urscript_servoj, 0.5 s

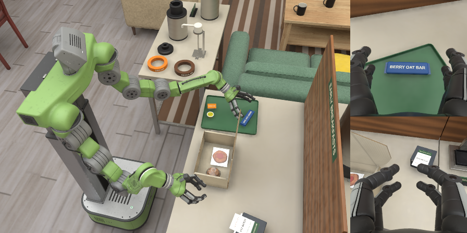R joints 17 29 5 117 67 -123 119, 650 -268 262, 80 17 -58, 21 -98 0, 30, tips 18 -23 147, 18 22 146, -18 22 146, -18 -23 146. L joints 26 31 27 42 63 -71 55, 778 372 94, 79 -28 -55, -33 -94 0, 126, tips 19 73 147, 18 -74 146, -18 -73 146, -18 74 147. Torso joints 600. Base. Camera 771 -825 1477, -21 59 -78, 97 25 -7
servoj([0.3007, 0.5030, 0.0900, 2.0453, 1.1640, -2.1532, 2.0739]) # right
rq_move(195) # right
set_thumb([0.018, -0.023, 0.147]) # right
set_index([0.018, 0.022, 0.146]) # right
set_middle([-0.018, 0.022, 0.146]) # right
set_ring([-0.018, -0.023, 0.146]) # right
servoj([0.4572, 0.5346, 0.4644, 0.7302, 1.1036, -1.2408, 0.9676]) # left
rq_move(0) # left
set_thumb([0.019, 0.073, 0.147]) # left
set_index([0.018, -0.074, 0.146]) # left
set_middle([-0.018, -0.073, 0.146]) # left
set_ring([-0.018, 0.074, 0.147]) # left
set_torso([0.600])
set_base([0.000, 0.000, 0.0000])

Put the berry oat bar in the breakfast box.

rq_move(194) # right
set_index([0.018, 0.023, 0.146]) # right
set_middle([-0.018, 0.023, 0.146]) # right
servoj([0.4298, 0.7047, 0.2497, 0.5717, 1.1263, -1.0454, 0.7513]) # left
set_thumb([0.019, 0.074, 0.147]) # left
set_base([0.000, 0.000, 0.0001])
